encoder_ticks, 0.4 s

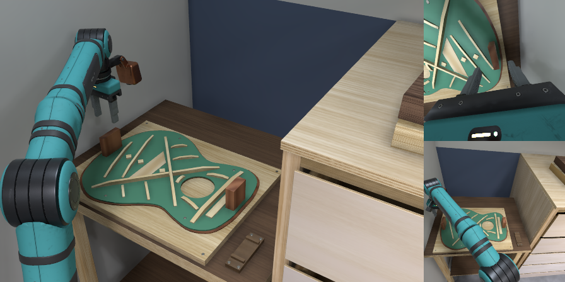R joints -15 14 74 0 90 36, 781 194 130, 1 0 -100, 35 94 0, 59. Camera -284 -397 822, 80 20 -56, 23 -97 -2
1876,2212,2893,2045,3077,2454,59

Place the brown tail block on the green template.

1877,2221,2825,2046,3136,2453,60
